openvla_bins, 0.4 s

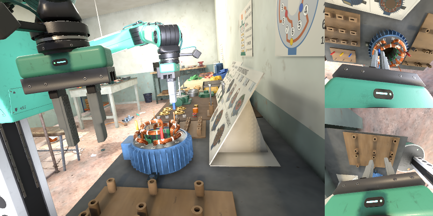R -113 40 280, 14 96 23, -99 14 -1, 32. L 38 -32 650, 10 98 19, -24 21 -95, 7. Base. Camera 1122, -13 -96 -23

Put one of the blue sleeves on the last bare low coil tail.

128 128 128 128 128 128 75 128 131 128 128 128 128 1 128 128 128
